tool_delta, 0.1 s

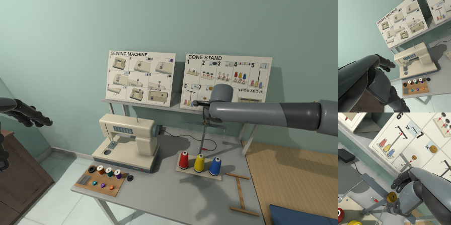R 191 407 531, 1 100 0, 16 0 99, 37, tips 16 20 124, 26 73 125, 6 74 125, -13 40 66. L -315 209 204, 4 100 6, 13 5 -99, 96, tips 17 13 122, 29 -106 123, 6 -107 125, -18 -107 121. Base. Head -3 34. Camera 728, 0 56 83, 100 0 0

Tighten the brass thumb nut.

R499500503500500471501t500499500i500500500m500500500r500500499 L500500500 B500500500
